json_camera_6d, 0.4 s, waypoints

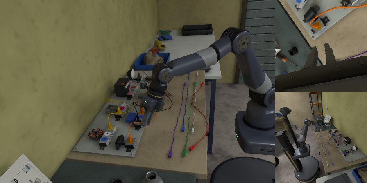R 35 132 944, -28 91 30, 56 -10 83, 21. Base. Camera 684, -11 -88 -46
{"arm": {"position": [0.035, 0.132, 0.944], "rotation": [-0.784, -0.393, 0.481, 0.556, -0.099, 0.825], "gripper": 0.021}, "base": [0.000, 0.000, 0.000]}

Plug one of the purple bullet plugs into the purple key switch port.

{"arm": {"position": [0.070, 0.130, 0.941], "rotation": [-0.598, -0.224, 0.769, 0.785, 0.027, 0.618], "gripper": 0.021}, "base": [0.000, 0.000, 0.000]}
